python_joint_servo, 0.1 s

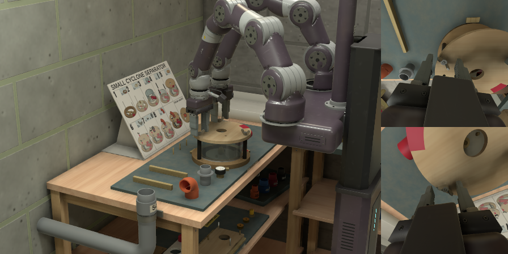R joints -3 25 37 93 0 24 -158, 430 -169 139, 0 0 -100, 32 95 0, 49. L joints -28 36 27 87 0 31 15, 431 -5 139, 0 0 -100, -21 -98 0, 49. Torso joints 805. Base. Camera -494 1801 876, 44 -83 -34, -88 -47 0
right.servo_j([-0.054, 0.440, 0.648, 1.627, 0.001, 0.423, -2.763])
right.gripper.move(0.049)
left.servo_j([-0.481, 0.623, 0.474, 1.512, 0.003, 0.533, 0.265])
left.gripper.move(0.049)
torso.move(0.805)
base.move(0.000, 0.000, 0.000)

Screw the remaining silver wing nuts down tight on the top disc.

right.servo_j([-0.051, 0.437, 0.651, 1.630, 0.012, 0.414, -2.813])
left.servo_j([-0.480, 0.625, 0.474, 1.511, 0.003, 0.533, 0.307])
